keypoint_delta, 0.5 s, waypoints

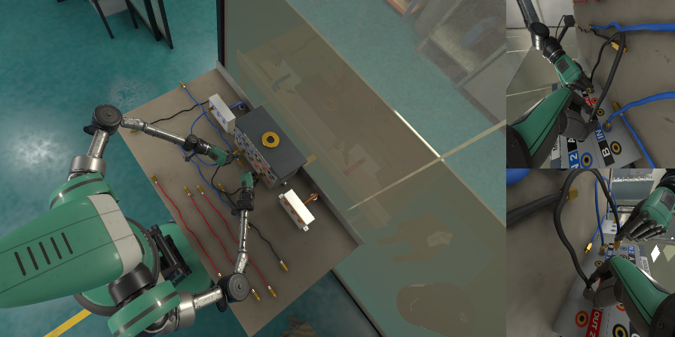R 131 1301 453, 64 62 45, -58 0 82, 0, tips 14 37 124, 16 58 125, 7 45 63, -10 43 56, -22 42 51. L 9 1257 550, 65 59 48, -59 -1 81, 0, tips 16 -37 124, 17 -58 125, 7 -45 63, -10 -43 56, -22 -42 51. Base. Camera 1354, 8 93 36, 100 -9 0

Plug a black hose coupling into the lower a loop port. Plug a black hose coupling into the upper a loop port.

R484455490504500495494500508t501493500i500505500m499499509r500498508l501497508 L499478500500500499500500499t501487496i502513495m500500500r500500500l500500500 B500500500
